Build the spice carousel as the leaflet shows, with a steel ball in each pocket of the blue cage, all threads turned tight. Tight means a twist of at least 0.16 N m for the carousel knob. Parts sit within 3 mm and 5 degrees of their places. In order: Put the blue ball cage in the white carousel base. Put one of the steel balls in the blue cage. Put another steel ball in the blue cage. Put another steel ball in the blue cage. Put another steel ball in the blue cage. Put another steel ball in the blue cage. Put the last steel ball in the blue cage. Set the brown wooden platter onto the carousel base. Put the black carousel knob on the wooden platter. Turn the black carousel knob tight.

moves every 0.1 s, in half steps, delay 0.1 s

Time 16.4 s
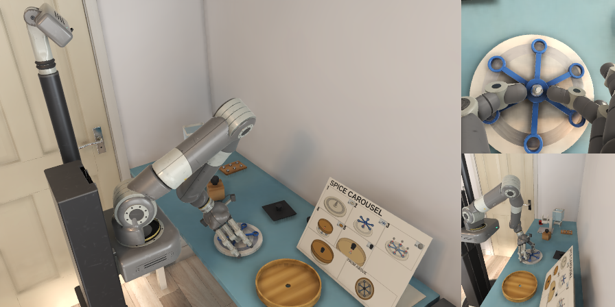C528 R495759566560580504518492402026t500473658i530594676m500522660r470599674e498622531

R500498500t500496500m500504500
R502488502t500497500
R505472508500502504500
R510454525499502508500e479448461
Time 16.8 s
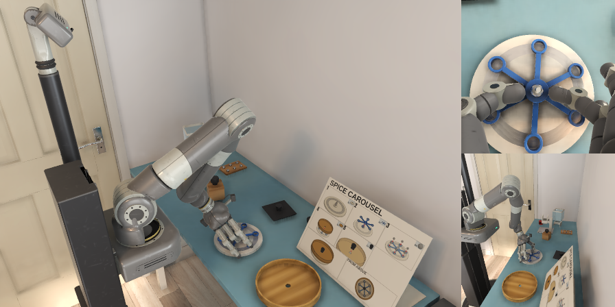C528 R495758566560580505518492402031t500470658i530594676m500525661r470600673e498621531

R514442547499500512500t500501500i500514493m500501500r500511494e473444456
R511450571497494512500i500517491r500518489e476460476
R507466594497488510500i500517490r500519488e488488503
R502484604498482506500i500516489r500515489e502510524
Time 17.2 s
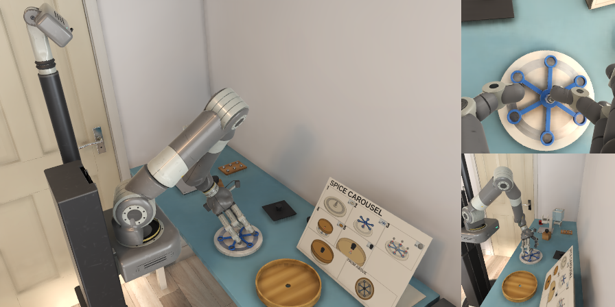C528 R497748576554584504519492402033t500470658i530604672m500526661r470607669e492610524

R498496606500480504500i500514490e507524536
R494502603502478502500i500511492r500506495e509532541
R492502605502476500500i500506495r500504497e509536541
R494502605502476498500m500500499e507538544
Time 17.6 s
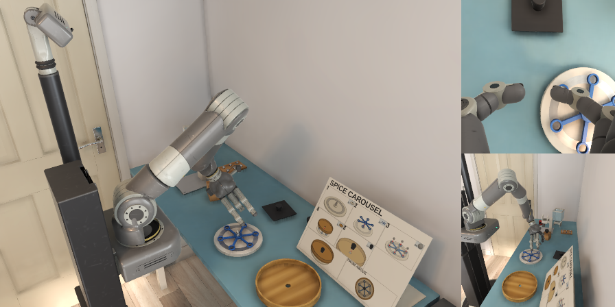C528 R497746599550586510533492406032t500471658i530622659m500526661r470622659e493615531

R494504603502474498500i500501499e507538542
R494502603502474498500i500503497e507538538
R496500605504474498500e505540536
R498498604504474498500e504540534
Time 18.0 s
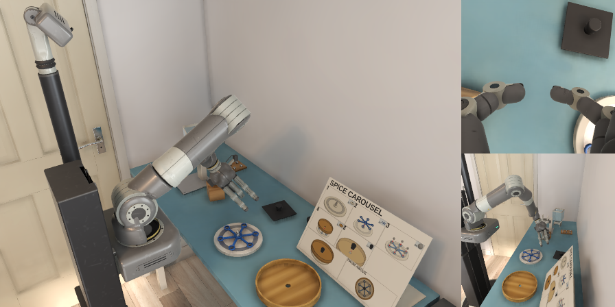C528 R495747622548586519550491414032t500471658i530622659m500526660r470625657e494623541

R498498602502474500500e504542534
R498500604502472500500e502544534
R498502604502472500500e501546534
R496506605502474500500e497552540
